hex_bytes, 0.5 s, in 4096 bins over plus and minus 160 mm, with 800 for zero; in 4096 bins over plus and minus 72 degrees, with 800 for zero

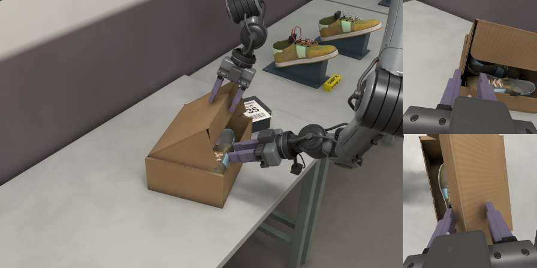R 61 699 1105, -39 90 -20, -90 -32 30, 53. L 92 736 923, -85 42 33, 35 -3 94, 30. Base. Camera 930, 0 59 81, 100 0 0

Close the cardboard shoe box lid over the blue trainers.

7C07148C576A7FC7C37217499A174974E7AC750AE9800800800
